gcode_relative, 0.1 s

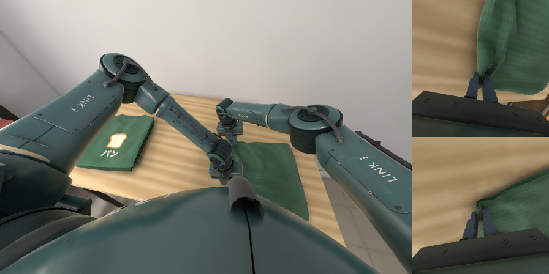R 540 -28 38, 0 -28 -96, 1 -96 28, 12. L 334 -34 42, 1 -27 -96, 1 -96 27, 11. Base. Head 12 50. Camera 105 16 575, 63 13 -77, 21 -98 0

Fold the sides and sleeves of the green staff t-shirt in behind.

T1 G91 G1 X0.2 Y-0.5 Z0.1 A0.0 B0.0 C0.0 S16.4
T2 G91 G1 X-0.7 Y0.8 Z-0.1 A0.0 B-0.2 C0.4 S15.8
